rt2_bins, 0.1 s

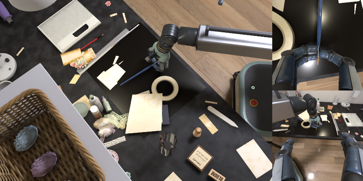R 596 -116 267, 56 59 -58, 76 -65 7, 126, tips 0 -75 146, 12 74 147, -12 74 147. L 779 93 20, 23 2 -97, 63 -77 13, 1, tips 0 10 130, 12 -8 131, -12 -7 131. Camera 727 697 1206, 10 -37 -93, -99 -10 -6

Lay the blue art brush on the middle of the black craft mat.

0 128 128 128 128 128 128 0 128 128 128 128 128 128 128 128 128 128 128 126 128 128 128 255 128 128 128 128 128 128 128 128 128
